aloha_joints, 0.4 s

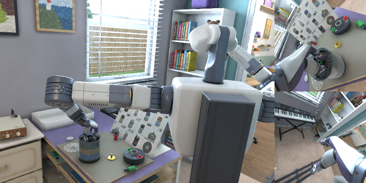R joints 94 35 -56 92 -116 103 -134, 606 -179 490, 0 0 -100, 100 0 0, 96, tips 15 -12 123, 21 106 124, 4 106 125, -13 107 122, -28 104 102. L joints 71 112 -103 107 129 -33 -80, 324 529 131, 10 10 -99, -74 67 -1, 21, tips 16 -28 124, 24 -63 126, 5 -65 125, -11 -43 56, -22 -42 51. Torso joints 743. Camera -760 261 710, 97 2 -26, 4 -100 7
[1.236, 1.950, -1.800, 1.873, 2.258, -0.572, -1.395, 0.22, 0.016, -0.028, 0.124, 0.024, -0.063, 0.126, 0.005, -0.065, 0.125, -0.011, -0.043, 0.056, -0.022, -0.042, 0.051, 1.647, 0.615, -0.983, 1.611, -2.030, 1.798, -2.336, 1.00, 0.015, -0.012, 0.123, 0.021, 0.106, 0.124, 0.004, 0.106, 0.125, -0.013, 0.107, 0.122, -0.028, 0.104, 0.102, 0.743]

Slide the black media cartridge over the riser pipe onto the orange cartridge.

[1.234, 1.951, -1.798, 1.874, 2.256, -0.573, -1.392, 0.21, 0.016, -0.027, 0.124, 0.024, -0.064, 0.126, 0.005, -0.065, 0.125, -0.011, -0.043, 0.056, -0.022, -0.042, 0.051, 1.647, 0.615, -0.983, 1.611, -2.030, 1.798, -2.336, 1.00, 0.015, -0.012, 0.123, 0.021, 0.106, 0.124, 0.004, 0.106, 0.125, -0.013, 0.107, 0.122, -0.028, 0.104, 0.102, 0.743]
